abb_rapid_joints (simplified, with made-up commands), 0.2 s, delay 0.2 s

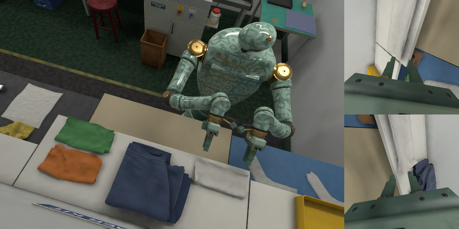R joints 78 15 -50 107 76 -136 16, 584 -77 384, 79 0 -62, 62 0 79, 34. L joints 75 20 -45 109 76 -133 9, 592 118 382, 78 0 -63, -63 1 -78, 33. Torso joints 343. Base. Camera 897 -239 1198, -46 -3 -89, -26 96 10
T_ROB_R: MoveAbsJ [77.8,15.1,-49.9,106.9,76.5,-135.9,16.0], v10, fine, tool0;
T_ROB_R: g_MoveTo 33.6;
T_ROB_L: MoveAbsJ [74.9,19.9,-45.0,108.5,76.4,-133.2,8.7], v10, fine, tool0;
T_ROB_L: g_MoveTo 33.4;
Set_torso [343.2];
Set_base [0.0,0.0,0.0];

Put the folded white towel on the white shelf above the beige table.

T_ROB_R: MoveAbsJ [94.2,17.5,-55.5,100.0,107.2,-143.9,29.0], v400, fine, tool0;
T_ROB_R: g_MoveTo 36.7;
T_ROB_L: MoveAbsJ [91.7,23.0,-52.0,101.5,107.5,-142.9,22.7], v400, fine, tool0;
T_ROB_L: g_MoveTo 36.4;
Set_base [0.0,0.1,0.0];
